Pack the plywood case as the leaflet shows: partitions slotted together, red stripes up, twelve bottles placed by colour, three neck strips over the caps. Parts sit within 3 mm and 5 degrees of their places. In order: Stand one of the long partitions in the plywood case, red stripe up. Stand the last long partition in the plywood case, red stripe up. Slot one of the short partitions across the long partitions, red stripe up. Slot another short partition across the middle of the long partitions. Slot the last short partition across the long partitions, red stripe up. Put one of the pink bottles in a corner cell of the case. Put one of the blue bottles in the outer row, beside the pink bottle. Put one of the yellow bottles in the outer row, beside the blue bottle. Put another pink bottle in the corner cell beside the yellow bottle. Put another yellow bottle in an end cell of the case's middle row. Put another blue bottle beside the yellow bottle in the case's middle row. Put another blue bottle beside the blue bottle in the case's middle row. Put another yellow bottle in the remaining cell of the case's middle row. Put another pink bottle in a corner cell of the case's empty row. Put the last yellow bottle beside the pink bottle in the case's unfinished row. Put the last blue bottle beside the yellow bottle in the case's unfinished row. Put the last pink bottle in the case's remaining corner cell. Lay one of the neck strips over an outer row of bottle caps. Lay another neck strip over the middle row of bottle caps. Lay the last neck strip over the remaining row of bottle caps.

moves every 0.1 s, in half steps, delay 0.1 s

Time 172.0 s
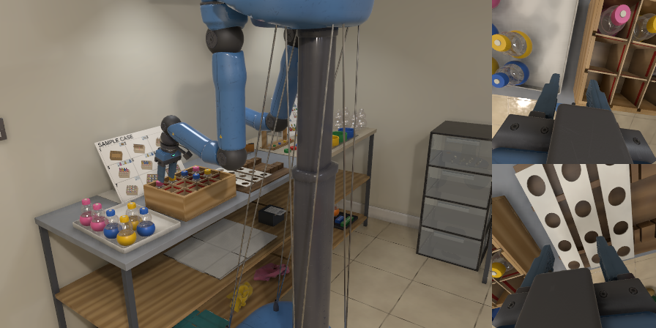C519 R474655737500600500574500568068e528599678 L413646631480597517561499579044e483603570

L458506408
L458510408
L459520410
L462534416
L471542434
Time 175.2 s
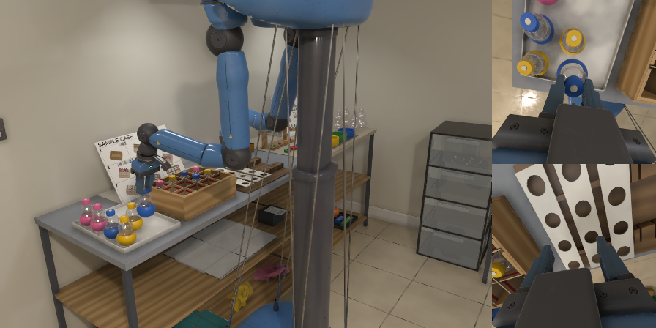C519 R474655737500600500574500568068e528599678 L401641605480597515561500579029e486603570

L536458594
L538474600
L538484603
L539492604
L539498604
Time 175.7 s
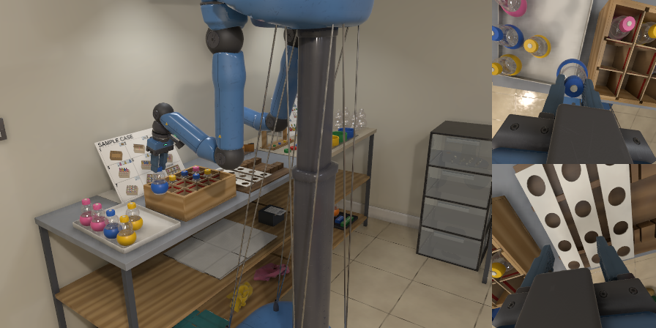C519 R474655737500600500574500568068e528599678 L410633628479597515561501579029e480603573

L539500604
L539500604
L540500606
L537502601
L529506582
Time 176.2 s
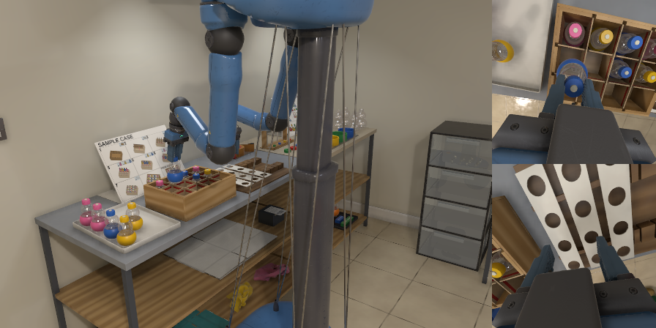C519 R474655737500600500574500568068e528599678 L421632660480597515561501579029e472602588

L522506557
L512504529
L505500509
hold
hold
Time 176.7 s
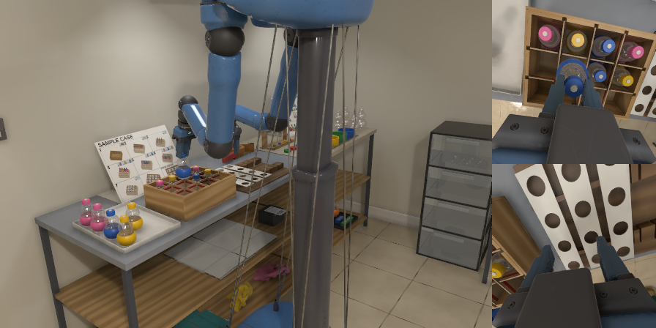C519 R474655737500600500574500568068e528599678 L425634670480597515561500579029e471600593

L499518498
L499538498
L500554500
L500562500
L502568499
